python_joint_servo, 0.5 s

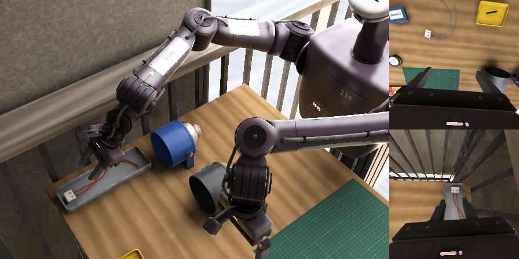R joints 109 25 -114 58 -67 -5 -63, 744 -267 135, 51 -21 -83, 5 -96 27, 41. L joints 137 11 -138 69 -78 55 133, 575 167 237, 0 0 -100, 0 -100 0, 110. Torso joints 619. Base. Camera 921 504 1100, -38 -56 -74, -83 56 0
right.servo_j([1.909, 0.430, -1.986, 1.009, -1.164, -0.082, -1.108])
right.gripper.move(0.041)
left.servo_j([2.398, 0.195, -2.405, 1.201, -1.360, 0.958, 2.324])
left.gripper.move(0.110)
torso.move(0.619)
base.move(0.000, 0.000, 0.000)

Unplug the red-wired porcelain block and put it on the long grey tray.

finish()
